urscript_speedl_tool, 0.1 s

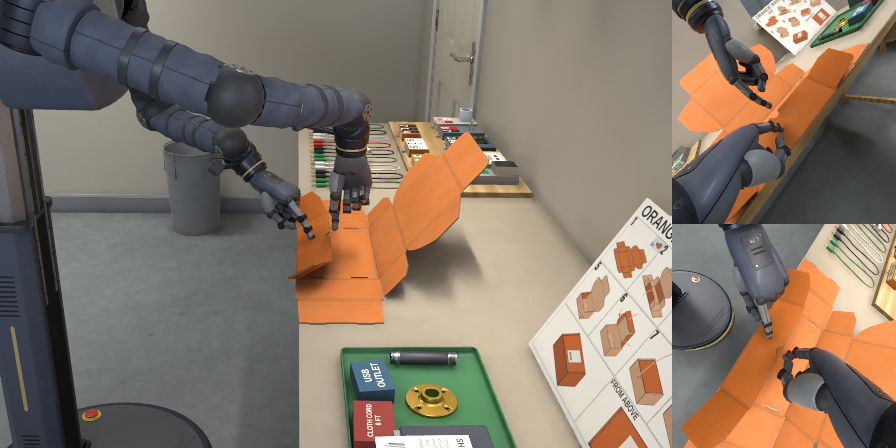R 24 569 1332, -3 84 -54, 6 54 84, 0, tips 33 79 94, 29 111 121, 5 40 64, -10 38 59, -22 38 54. L -94 650 1450, 13 99 -8, -92 15 37, 0, tips 32 -78 95, 31 -118 117, 6 -40 64, -10 -37 59, -22 -37 55. Base. Camera 1505, 1 40 92, 100 -3 0

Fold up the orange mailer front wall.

speedl(in_tool([0.072, -0.049, -0.010, 0.00, 0.00, 0.00]), a=5) # right
rq_move(255) # right
set_thumb([0.000, 0.000, 0.000]) # right
set_index([0.000, 0.000, 0.000]) # right
set_middle([0.000, 0.000, 0.000]) # right
set_ring([0.000, 0.000, 0.000]) # right
set_little([0.000, 0.000, 0.000]) # right
speedl(in_tool([0.000, 0.000, 0.000, 0.00, 0.00, 0.00]), a=5) # left
rq_move(255) # left
set_thumb([0.000, 0.000, 0.000]) # left
set_index([0.002, 0.015, -0.002]) # left
set_middle([0.000, 0.000, 0.000]) # left
set_ring([0.000, 0.000, 0.000]) # left
set_little([0.000, 0.000, 0.000]) # left
set_base([0.000, 0.000, 0.00])
